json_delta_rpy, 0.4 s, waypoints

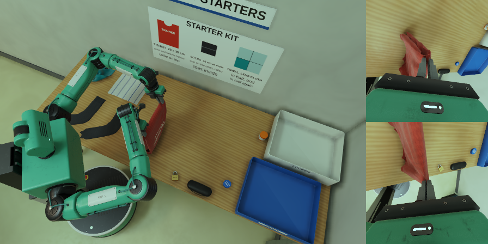R 500 26 1154, 25 -18 -95, 76 -58 31, 2. L 646 207 1152, 25 -21 -95, 74 -59 32, 7. Base. Camera 508 -555 2303, 17 45 -88, 95 -30 3

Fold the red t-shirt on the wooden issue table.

{"right": {"position": {"x": -9.4, "y": 2.1, "z": 57.6}, "rotation": {"roll": -2.4, "pitch": -3.5, "yaw": -0.8}, "grip": 0.03}, "left": {"position": {"x": -6.3, "y": 0.2, "z": 59.0}, "rotation": {"roll": -1.9, "pitch": -2.8, "yaw": -0.4}, "grip": 0.05}, "base": {"forward": -0.1, "left": 0.1, "turn_left": 0.0}}
